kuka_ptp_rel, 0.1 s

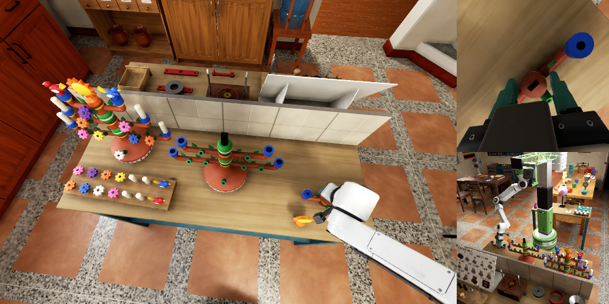R joints 60 61 -134 102 24 -61 98, 777 -63 45, 32 -13 -94, -37 -93 0, 54. Torso joints 600. Base. Head 20 63. Camera 502 217 720, 43 16 -89, 35 -94 0

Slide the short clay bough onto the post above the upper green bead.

PTP_REL {A1 -0.06, A2 -0.12, A3 0.00, A4 -0.16, A5 -0.06, A6 0.05, A7 0.00}
